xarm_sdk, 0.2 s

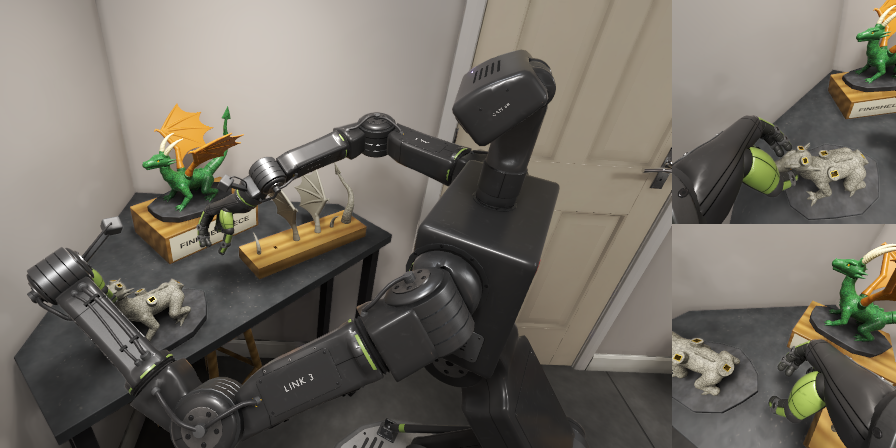R 588 58 135, -4 41 -91, 99 -9 -9, 40, tips 15 19 124, 23 74 125, 6 74 125, -10 40 66, -21 39 60. L 619 322 171, 0 -46 -89, -100 1 0, 27, tips 15 -23 124, 23 -66 126, 6 -64 124, -10 -43 56, -22 -42 51. Base. Camera -29 664 771, 37 -74 -55, -87 -49 8
right.set_servo_cartesian([588.5, 57.9, 135.4, -174.4, -23.4, 82.3])
right.set_gripper_position(351)
right.move_thumb(15.1, 19.5, 124.1)
right.move_index(23.4, 74.3, 125.2)
right.move_middle(6.0, 73.9, 125.4)
right.move_ring(-10.1, 40.3, 66.3)
right.move_little(-21.4, 39.2, 59.7)
left.set_servo_cartesian([618.9, 322.2, 171.4, -179.7, -27.3, -90.5])
left.set_gripper_position(240)
left.move_thumb(15.1, -23.1, 124.3)
left.move_index(23.5, -66.2, 125.5)
left.move_middle(5.9, -64.3, 123.6)
left.move_ring(-9.8, -42.8, 56.3)
left.move_little(-22.3, -41.7, 51.3)
base.move(0.0, 0.0, 0.0)

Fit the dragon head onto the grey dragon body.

right.set_servo_cartesian([588.3, 54.8, 135.4, -174.4, -23.4, 82.4])
right.set_gripper_position(355)
right.move_thumb(15.2, 19.4, 124.1)
right.move_index(23.4, 74.9, 125.2)
right.move_middle(6.0, 74.1, 125.4)
right.move_ring(-10.2, 40.4, 66.8)
right.move_little(-20.7, 38.7, 59.3)
left.set_servo_cartesian([616.0, 331.5, 192.8, -179.5, -27.4, -90.6])
left.set_gripper_position(282)
left.move_thumb(15.1, -25.1, 124.3)
left.move_index(23.5, -65.2, 125.6)
left.move_middle(5.8, -67.3, 125.6)
left.move_ring(-9.8, -39.8, 66.3)
left.move_little(-21.3, -38.7, 59.3)
base.move(-0.1, 0.1, 0.0)
